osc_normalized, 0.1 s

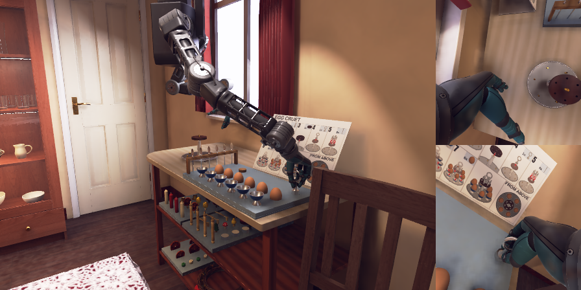R 537 -462 62, 0 0 -100, 77 63 0, 6, tips 15 33 124, 25 55 126, 6 52 124, -10 40 63. L 143 241 203, -70 11 -71, -71 5 70, 96, tips 15 12 123, 21 -106 124, 4 -106 125, -13 -107 122. Base. Camera 392 -1531 436, -13 97 -21, 99 13 -1

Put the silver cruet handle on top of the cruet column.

[0.000, -0.002, 0.031, 0.000, 0.000, 0.000, 1.00, 0.003, 0.007, -0.003, 0.000, 0.000, 0.000, 0.000, -0.010, -0.003, 0.000, 0.000, -0.008, 0.000, 0.000, 0.000, 0.000, 0.000, 0.000, -1.00, 0.000, 0.000, 0.000, 0.000, 0.000, 0.000, 0.000, 0.000, 0.000, 0.000, 0.000, 0.000, 0.000, 0.000, 0.000]
